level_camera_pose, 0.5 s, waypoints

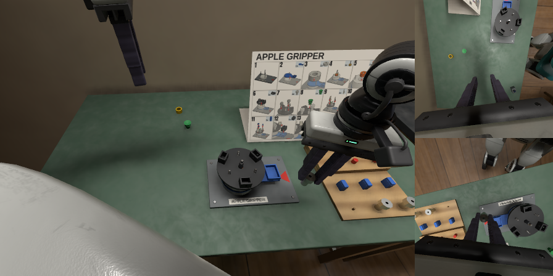R 239 375 209, 0 100 0, -95 0 31, 23. L -149 205 363, 0 100 0, 25 0 -97, 39. Base. Camera 513, 0 76 66, 100 0 0
R560594302500600500405500531023 L463551341500600500525500403039 B500500500

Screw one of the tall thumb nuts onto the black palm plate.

R532587308500600500403500475000
